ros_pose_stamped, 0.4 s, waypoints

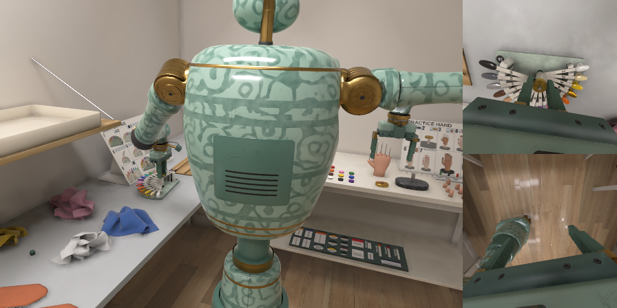R 319 -439 292, 0 0 -100, 0 -100 0, 110. L 468 473 75, 0 0 -100, -98 20 0, 26. Base. Camera -836 -64 654, 93 16 -32, 17 -98 2
right_pose: {position: {x: 0.3186, y: -0.4391, z: 0.2921}, orientation: {x: -1.000, y: 0.000, z: 0.000, w: 0.000}}
right_gripper: {position: 0.1100}
left_pose: {position: {x: 0.4684, y: 0.4735, z: 0.0754}, orientation: {x: -0.633, y: 0.774, z: -0.003, w: 0.000}}
left_gripper: {position: 0.0262}
base: {forward: 0.0000, left: 0.0000, turn_left: 0.000}

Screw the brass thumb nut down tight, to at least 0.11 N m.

right_pose: {position: {x: 0.3189, y: -0.4390, z: 0.2920}, orientation: {x: -1.000, y: 0.000, z: 0.000, w: 0.000}}
left_pose: {position: {x: 0.4686, y: 0.4734, z: 0.0751}, orientation: {x: -0.547, y: 0.837, z: -0.004, w: 0.003}}
left_gripper: {position: 0.0208}
